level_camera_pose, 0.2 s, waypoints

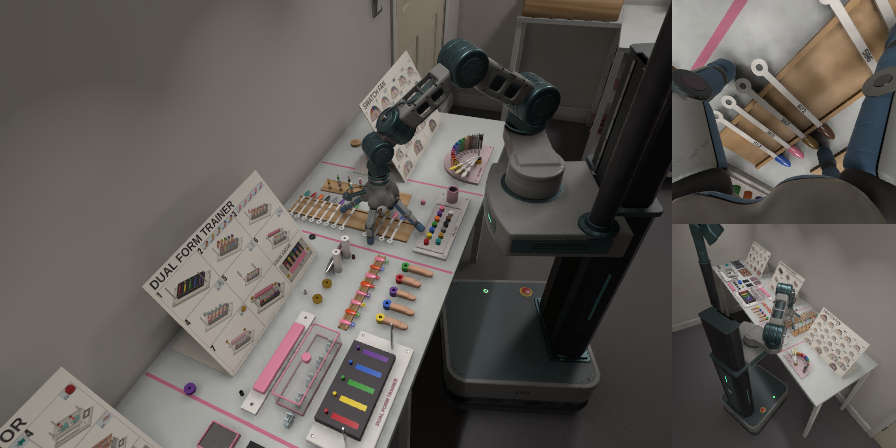R 43 925 990, 0 100 0, 44 0 90, 141, tips 0 -80 157, 124 0 138, 0 80 158, -124 0 138. Base. Camera 1721, -7 68 73, 99 10 0
R511731498500600500544500590141t500500500i500500500m500500500r500500500 B500500500

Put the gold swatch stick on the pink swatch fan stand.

R511731498500600500544500590140t500502500m500498500
